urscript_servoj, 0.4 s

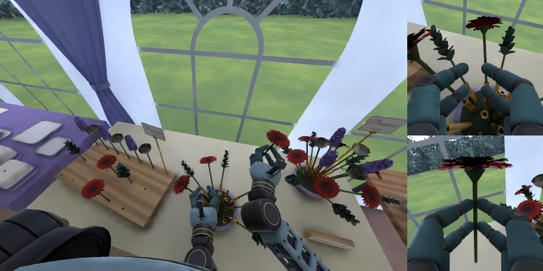R joints 2 25 -50 135 123 74 -17, 462 -126 297, 98 -17 -9, -18 -96 -19, 2, tips 18 -9 131, 19 9 131, -19 10 131, -19 -9 131. L joints -28 14 -58 126 99 72 -11, 322 63 162, 91 18 -37, 24 -96 12, 16, tips 19 16 131, 19 -16 132, -19 -16 131, -19 16 131. Torso joints 740. Base. Camera 128 18 682, 67 17 -72, 24 -97 0
servoj([0.0289, 0.4442, -0.8642, 2.3601, 2.1441, 1.2979, -0.2922]) # right
rq_move(250) # right
set_thumb([0.018, -0.009, 0.131]) # right
set_index([0.019, 0.009, 0.131]) # right
set_middle([-0.019, 0.010, 0.131]) # right
set_ring([-0.019, -0.009, 0.131]) # right
servoj([-0.4965, 0.2416, -1.0203, 2.2027, 1.7298, 1.2551, -0.1872]) # left
rq_move(218) # left
set_thumb([0.019, 0.016, 0.131]) # left
set_index([0.019, -0.016, 0.132]) # left
set_middle([-0.019, -0.016, 0.131]) # left
set_ring([-0.019, 0.016, 0.131]) # left
set_torso([0.740])
set_base([0.000, 0.000, 0.0000])

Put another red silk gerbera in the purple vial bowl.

servoj([0.0271, 0.2496, -0.8940, 2.2696, 2.3308, 1.4352, -0.4246]) # right
rq_move(255) # right
set_thumb([0.018, -0.006, 0.130]) # right
set_index([0.019, 0.004, 0.129]) # right
set_middle([-0.019, 0.006, 0.129]) # right
set_ring([-0.019, -0.005, 0.129]) # right
servoj([-0.5913, 0.5677, -1.0075, 2.1249, 1.4780, 1.3501, 0.2320]) # left
rq_move(217) # left
set_thumb([0.019, 0.015, 0.131]) # left
set_index([0.019, -0.016, 0.131]) # left
